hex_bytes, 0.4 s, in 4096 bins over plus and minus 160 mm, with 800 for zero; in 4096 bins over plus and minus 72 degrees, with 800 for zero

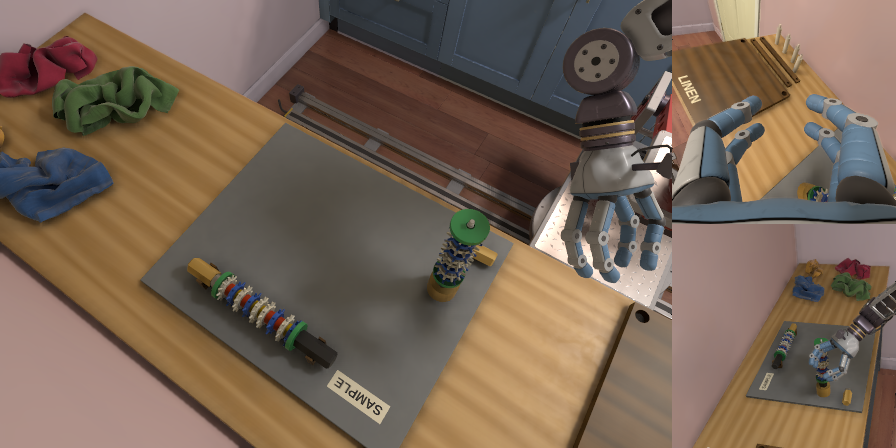R 341 566 240, 12 57 -81, -91 -27 -32, 49, tips 18 -32 147, 18 33 147, -18 33 147, -18 -33 147. Base. Camera 853, -3 88 47, 100 4 0

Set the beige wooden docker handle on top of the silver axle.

39C7837F97D363C683AB380082E8078007CB8088007CB80780081F7FA800800800
